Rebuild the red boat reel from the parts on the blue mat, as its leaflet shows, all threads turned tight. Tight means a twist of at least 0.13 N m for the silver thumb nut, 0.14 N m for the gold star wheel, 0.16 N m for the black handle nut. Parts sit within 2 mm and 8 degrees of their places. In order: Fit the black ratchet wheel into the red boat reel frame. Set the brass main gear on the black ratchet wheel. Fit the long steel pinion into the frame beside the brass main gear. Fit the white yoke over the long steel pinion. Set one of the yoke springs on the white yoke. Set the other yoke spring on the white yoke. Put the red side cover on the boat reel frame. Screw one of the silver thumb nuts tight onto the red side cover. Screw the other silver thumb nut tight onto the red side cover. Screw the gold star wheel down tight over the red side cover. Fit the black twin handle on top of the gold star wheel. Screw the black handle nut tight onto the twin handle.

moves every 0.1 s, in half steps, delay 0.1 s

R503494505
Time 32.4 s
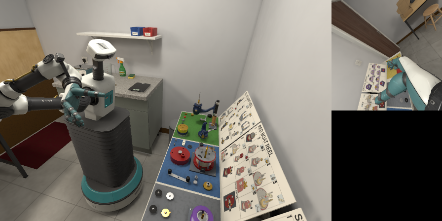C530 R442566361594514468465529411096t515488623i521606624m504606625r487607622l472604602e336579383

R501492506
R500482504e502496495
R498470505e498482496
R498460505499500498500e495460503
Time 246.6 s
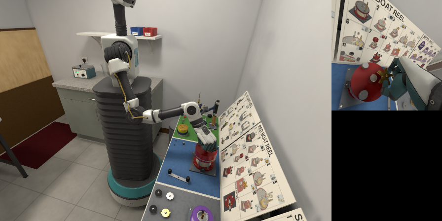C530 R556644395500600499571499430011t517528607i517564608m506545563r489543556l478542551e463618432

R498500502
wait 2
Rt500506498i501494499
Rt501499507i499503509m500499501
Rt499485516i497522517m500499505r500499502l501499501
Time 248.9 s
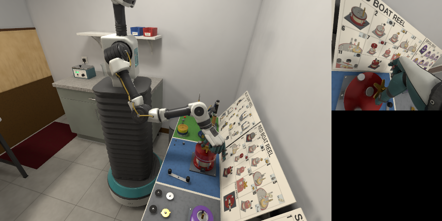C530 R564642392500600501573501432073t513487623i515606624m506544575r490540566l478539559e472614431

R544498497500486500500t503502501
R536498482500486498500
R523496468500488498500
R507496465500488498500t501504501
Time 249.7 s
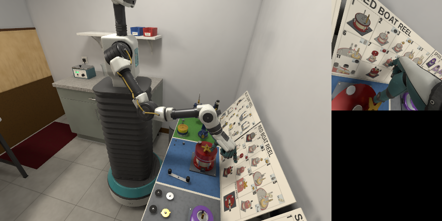C530 R573642384500600501584500446070t519490624i515606624m506544575r490540566l478539559e479608426

R458496519500486500500t495498499
R467498534500486500500
R479498546500486500500t497495498
R494498552500486500500t499495498
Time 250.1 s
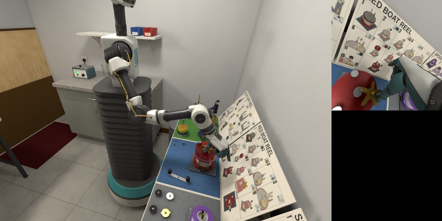C530 R566642386500600500589500455068t514492624i515606624m506544575r490540566l478539559e469611423

R512496553500486500500t501495499
R527494544500486500500t503496499
R540496534500486500500t504497500
R543498515500486500500t505499500
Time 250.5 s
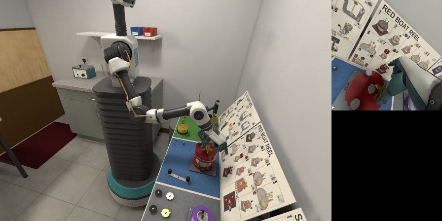C530 R567642396500600500593500464074t511486622i515606624m506544575r490540566l478539559e470613427

R542498499500486500500t505502501
R536496484500488500500
R524496472500488498500t502505502
R509496466500486498500t500505502
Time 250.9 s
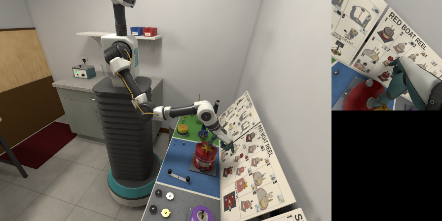C530 R576642397500600500596501473076t517483621i515606624m506544575r490540566l478539559e479609429

R491496467500486500500t499506502
R475494472500486500500t497505501
R463496484500486498500t495502501
R455496499498486498500t494499500
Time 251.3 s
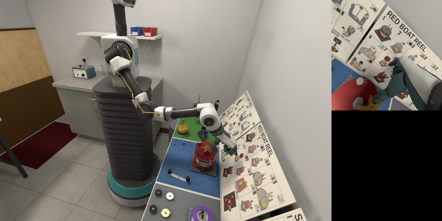C530 R576642390500600501598500483069t520491624i515606624m506544575r490540566l478539559e479606424

R454498515500486500500t495497499
R460496531500486500500t496495498
R473496545500486500500t499495498
R490496552500486500500t501495499
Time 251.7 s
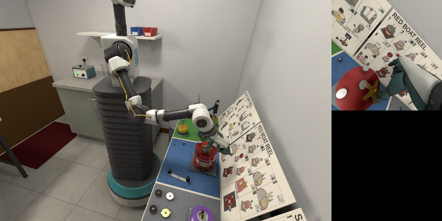C530 R567642392501600500600499492068t512491624i515606624m506544575r490540566l478539559e469609419

R507496554500486502500
R520498547500486502500t504497500
R532496535500486500500t505499500
R540496520500486500500t505501501
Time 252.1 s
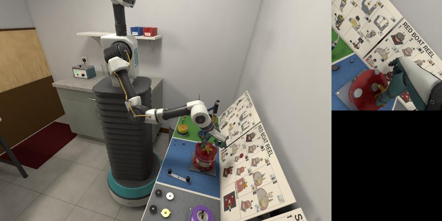C530 R568642401500600500600500502074t511485622i515606624m506544575r490540566l478539559e470611423

R541496504500486500500t504504502
R535498488500486498500t503505502
R525496476500488498500t501506502
R509496466500488498500t499505502
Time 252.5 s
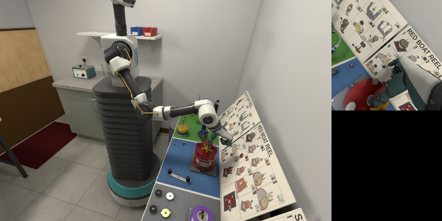C530 R576642403500600500599500513075t518484622i515606624m506544575r490540566l478539559e479607426

R492496465500486500500t497504501
R477496469500486500500
R462496480500486500500t494500500
R455496495500486500500t494498499
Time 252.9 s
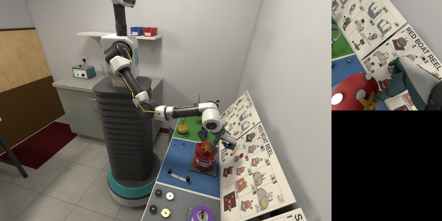C530 R576642396500600500598500522068t519492624i515606624m506544575r490540566l478539559e480603421

R451498512500486500500t495495498
R458496529500486500500
R466498544500486500500t500494498
R482496550500486500500t502495499
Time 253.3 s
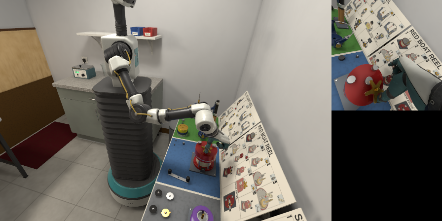C530 R567642397500600500595500531069t512491623i515606624m506544575r490540566l478539559e471606416

R498498553500486500500t503497499
R515496546500488500500t505499500
R530496538500492500500
R532496523500496500500t503503501
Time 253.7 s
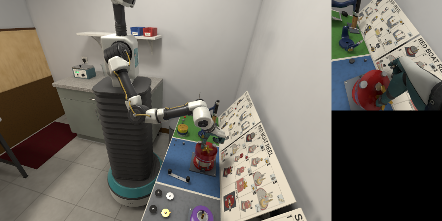C530 R566643406500600500592500540075t512484621i515606624m506544575r490540566l478539559e471608420

Rt503505502
Rt502506502
Rt501506502
Rt500506502
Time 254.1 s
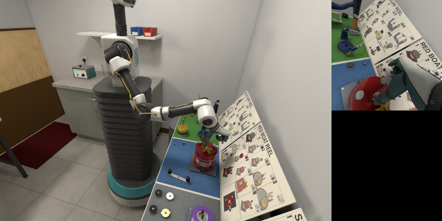C530 R571643409500600500591500542073t517486622i515606624m506544575r490540566l478539559e476608423

R500496502t498505501
R512496498
R527496492t497503500
R531498481
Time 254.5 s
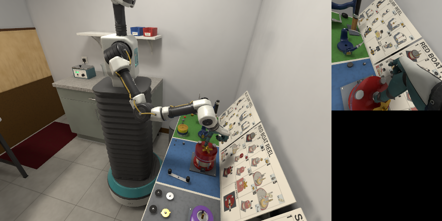C530 R571642409500600500591500542069t518490623i515606624m506544575r490540566l478539559e477607424

R526498472t497503500
R511498466t497502500
R496496462
R482496464t497501500
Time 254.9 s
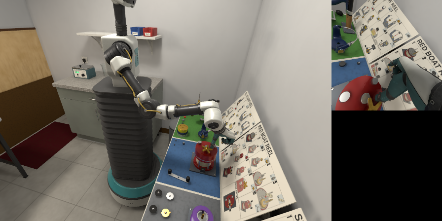C530 R577643404500600500591500542066t517494624i515606624m506544575r490540566l478539559e483602423

R471496470
R463498486500498500500t498500500
R457498497
R459498511t500499500
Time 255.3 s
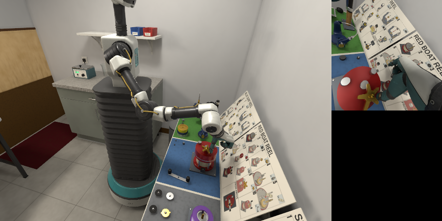C530 R572643397500600500591500542063t514497624i515606624m506544575r490540566l478539559e479602418

R463498522t501498500
R474498530t503498500
R485498535t505497500
R497496535t507498500
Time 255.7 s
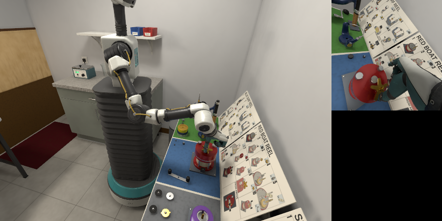C530 R565643400500600500590500543065t511495624i515606624m506544575r490540566l478539559e471606416

R503496532t507502501
R508496525t506503501
R509496521t506504501
Rt507504501
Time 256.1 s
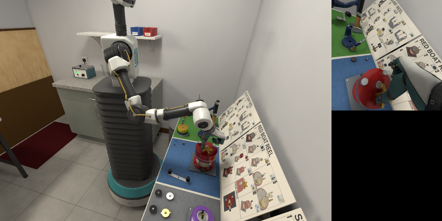C530 R565643405500600500590500543070t513489623i515606624m506544575r490540566l478539559e470608418

R506496513t507504501
Rt508504501
hold
Rt508504501
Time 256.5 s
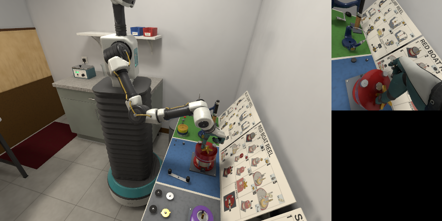C530 R565643406500600499590501543071t514488623i515606624m506544575r490540566l478539559e471608419

hold
Rt508504501
hold
hold
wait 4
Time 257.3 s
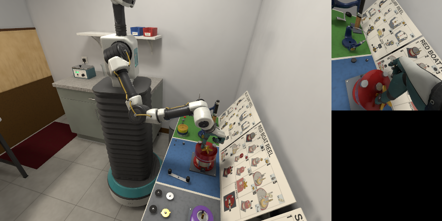C530 R565643406500600499590501543072t515488623i515606624m506544575r490540566l478539559e471608419

hold
hold
hold
hold
Rt508504501
hold
Rt507505501
Rt506505501
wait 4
Rt504504500
hold
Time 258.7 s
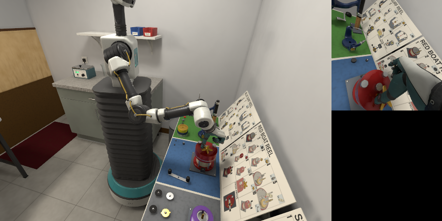C530 R565643406500600499590501543072t516488623i515606624m506544575r490540566l478539559e471608419

Rt503504500
Rt503505501
Rt498506501
Rt502506502
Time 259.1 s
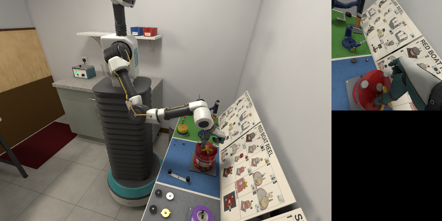C530 R566643406500600500590500543073t515486621i515606624m506544575r490540566l478539559e471608420

Rt500507502
Rt503506502
Rt505506502
R498494498
R492492489
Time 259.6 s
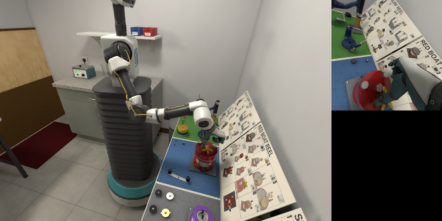C530 R566643407500600500590500543075t514485621i515606624m506544575r490540566l478539559e471608420

R490484489t504506502
R495474495
R496464499500504500500t499499501
R496458501500506500500t498497500
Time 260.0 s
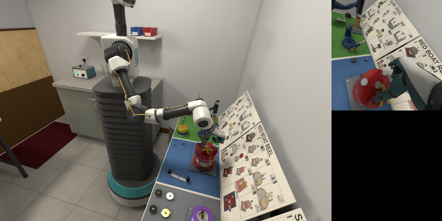C530 R564641405500600500590500543069t518491623i515606624m506544575r490540566l478539559e470607417

R496466501498506500500t497497500
Rt500498500
Rt499499500
hold
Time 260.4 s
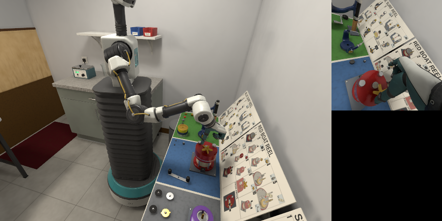C530 R564635404500600499592500539072t516488623i515606624m506544575r490540566l478539559e469606416

R498496502
hold
Rt499496498i501506498m500502507r500500502
Rt499488494i503512494m498516527r499503519l501498508
Rt500481489i505519489m497554540r497533545l498510534
Rt500481487i505518487m498576527r495573542l494548544
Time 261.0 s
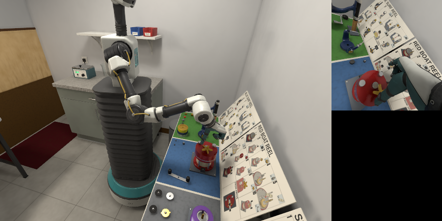C530 R564635404500600499592500539080t515483621i516610622m506546584r490540571l479539561e469606416

Rt501487489i504514489m500571506r499585517l489583518
Rt504493493i502508492m501541492l490572495
Rt500497497i501505495r502526490l497542479
Rt498499498i500502497r501508495
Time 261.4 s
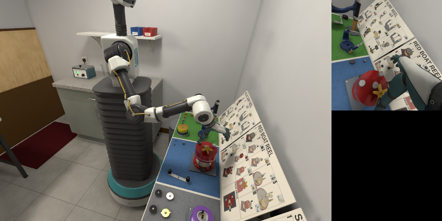C530 R564635404500600499592500540096t516464608i521628610m504627611r487623609l469612597e469606416

R496492501500502498500t498505504i500492505m500495504r500497504l504500501
R489480498500506498500t499505504i500493505r500495504l502498503
R478472491498512498500t500504504m500495504r500495504
R460472480498518498500t500503503i500498502m500496503r500496503l501498502
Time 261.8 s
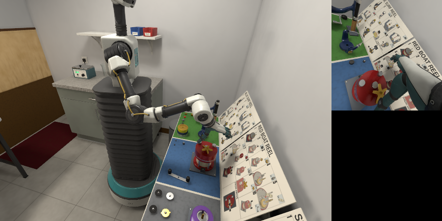C530 R564634404501600499593500538096t515467609i521624612m504626612r488626609l471621589e468606415

R440480469496522499500t500503502r500498502
R420494458496528499500i500501500m500501500
R412508453496532499500t500505503i500496502m500498501
R410524454494532501500t500501501i500499501m500499501
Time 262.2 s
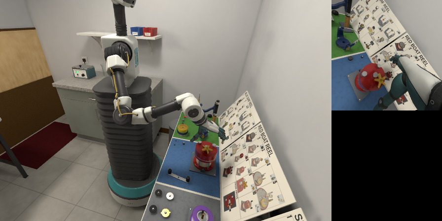C530 R553631398501600496597499523096t515470612i521623613m504623614r488623611l472617592e453603404

R414536457494532501500t500503502i500496502m500498501
R421552460494534501500t500498499i500501499
R427564463494534501500
R438578467494534501500t500498499i500502499m500501500
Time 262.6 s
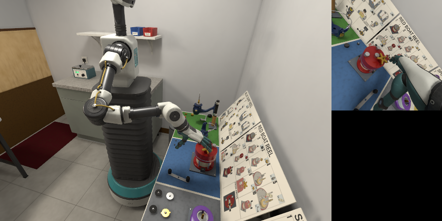C530 R535638388500600492600500500096t515473614i521620615m504622615r488623611l472617592e430587390

R451584473494532501500
R465582483496530501500
R478574491496526501500
R489560498496520501500
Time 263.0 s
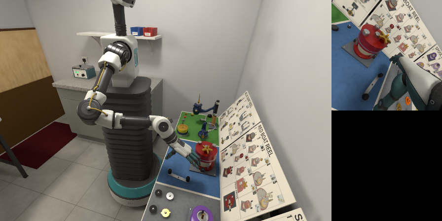C530 R524655382498599489597500477096t515471613i521622614m504623615r488623611l472617592e422594396

R498546500496516503500
R500524502
hold
hold
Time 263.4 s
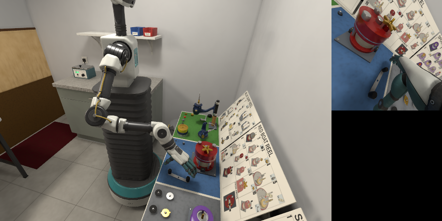C530 R523665381495599488594500466096t515471613i521622614m504623615r488623611l472617592e423606407

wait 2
R502496502
hold
R502498502
hold
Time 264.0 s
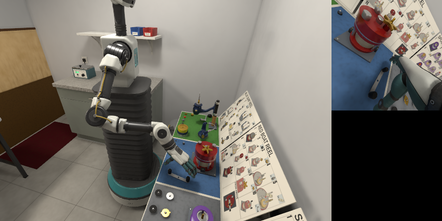C530 R523665381495599487594500466096t515471613i521622614m504623615r488623611l472617592e423606407

hold
R502498502
R500510502
R500522502
R500528502
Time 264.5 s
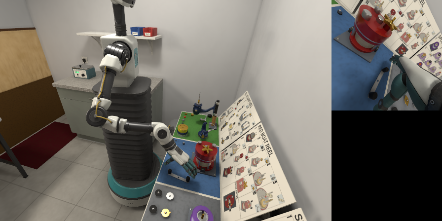C530 R523666381495599487594500466096t515471613i521622614m504623615r488623611l472617592e423607407

R500528502
R500526502
R501520504
R500510502
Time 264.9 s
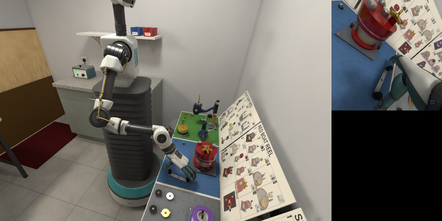C530 R523672381495599487594500466096t515471613i521622614m504623615r488623611l472617592e425611412

hold
hold
hold
Rt500507505i500489508m500488508r500488508l500488509
Rt500512507i500488508
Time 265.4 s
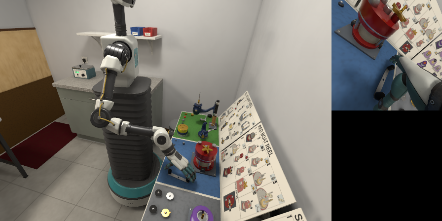C530 R523674381495599487594500466096t515472614i521622614m504623615r488623611l472617592e425612413

Ri500487508m500487508r500488508l500493506
Rm500494503r500495503l500499501
Rt500498499i500499500m500499500r500495502l499500500
Rt499499498i500498500m500497499
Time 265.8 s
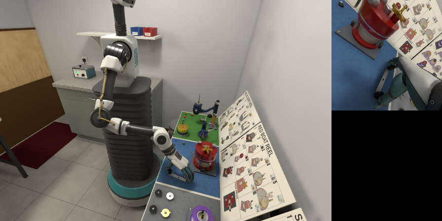C530 R523673381496599487594500466096t515480619i521609623m504613623r488610620l472605602e425612413

Rt499504500i500496501m500495500
Rt500507502
R500490502t501510503i500494502m500494502r500497501l500498501
R501478504t500507503i500495502m500493503r500496501
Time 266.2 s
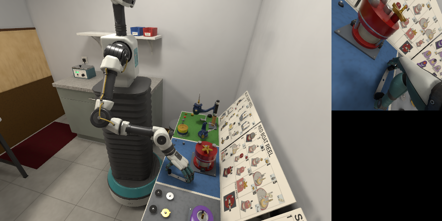C530 R523674381495599487594500466096t515481618i521605624m504612622r488607621l471604602e425612413

R502462502500492500500t499508503i500493503m500487504r500493500l501496502
R502450502500478500500t497507502i500494502m500485503
R503442504498466500500t497509502i500495502m500484503r500496500l501497502
R505440505500460500500t497508502m500487503r500499500l500498501
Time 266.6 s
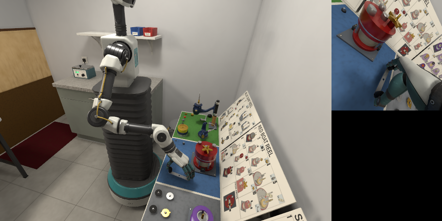C530 R523667381496599487596500473096t517484621i521598627m504613623r488601621l472600604e423607407

R509440507500460500500t497507501
R511440508500460500500t497506501
R514442512500460500500t497505501i500501500m501487502
R516444512500460500500t497504501r501499500
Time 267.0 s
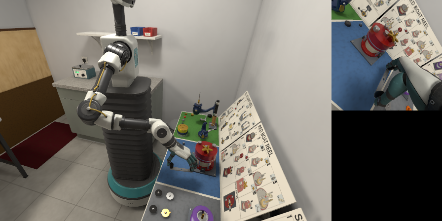C530 R525656382500599486600500501096t516485621i521595627m504614623r487600621l472598605e422590393

R518444511500460500500
R520446511500460500500t498506501m500484502
R522446513500460500500i500499500
R525446514500462500500m500486502
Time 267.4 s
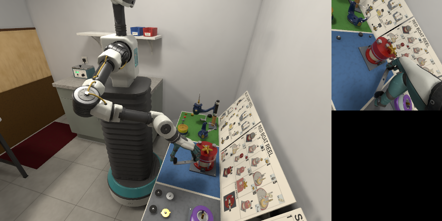C530 R528645384504599486596500529096t515484621i521596627m504613623r488600621l472598605e428571383

R527448514500462502500t498507501i500499500
R529450516500460502500
R531454519502458500500m500485503
R532454521502458500500
